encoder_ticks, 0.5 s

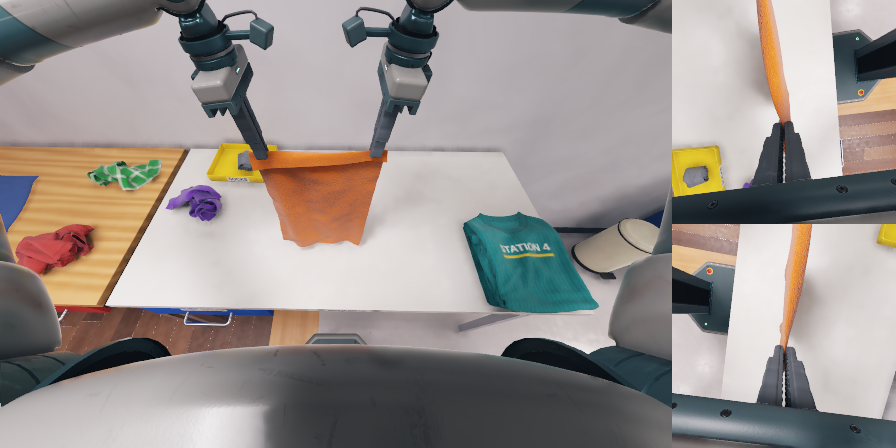R joints 112 32 -95 114 110 -83 -9, 513 -84 1252, 0 11 -99, 100 0 0, 4. L joints 102 42 -83 118 107 -93 -12, 510 159 1249, 0 -11 -99, -100 -1 0, 4. Torso joints 855. Base. Head 0 57. Camera 126 1 1566, 54 0 -84, 0 -100 0
3317,2414,970,3348,3302,1106,1943,4,3211,2528,1106,3386,3262,990,1908,4,855,0,0,2048,2048,2700

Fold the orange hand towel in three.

3331,2449,983,3457,3309,1119,2024,0,3216,2527,1116,3478,3276,1009,1999,0,855,0,0,2048,2048,2699
